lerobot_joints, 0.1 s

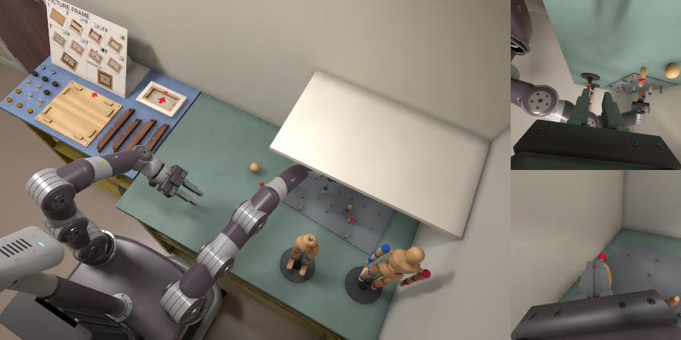R joints 13 69 -13 51 -73 34 -93, 750 -471 103, 60 -69 -41, -75 -66 -1, 5. L joints -13 4 -1 127 -110 -57 61, 351 -56 169, 5 -82 -58, 100 6 0, 25. Torso joints 529. Base. Camera 56 -439 1284, 39 21 -90, 49 -87 0
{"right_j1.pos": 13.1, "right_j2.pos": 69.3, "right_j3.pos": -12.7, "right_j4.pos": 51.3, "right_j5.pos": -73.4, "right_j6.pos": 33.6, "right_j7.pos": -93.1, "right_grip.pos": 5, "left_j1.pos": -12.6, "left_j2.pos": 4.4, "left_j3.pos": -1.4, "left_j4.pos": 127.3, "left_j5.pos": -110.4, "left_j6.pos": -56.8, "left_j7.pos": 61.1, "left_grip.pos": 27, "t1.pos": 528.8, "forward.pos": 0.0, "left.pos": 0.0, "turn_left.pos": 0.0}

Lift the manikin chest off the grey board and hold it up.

{"right_j1.pos": 13.1, "right_j2.pos": 68.8, "right_j3.pos": -13.5, "right_j4.pos": 49.5, "right_j5.pos": -69.1, "right_j6.pos": 34.7, "right_j7.pos": -98.2, "right_grip.pos": 0, "left_j1.pos": -12.6, "left_j2.pos": 4.4, "left_j3.pos": -1.4, "left_j4.pos": 127.3, "left_j5.pos": -110.4, "left_j6.pos": -56.8, "left_j7.pos": 61.1, "left_grip.pos": 27, "t1.pos": 528.9, "forward.pos": 0.0, "left.pos": -0.1, "turn_left.pos": 0.0}
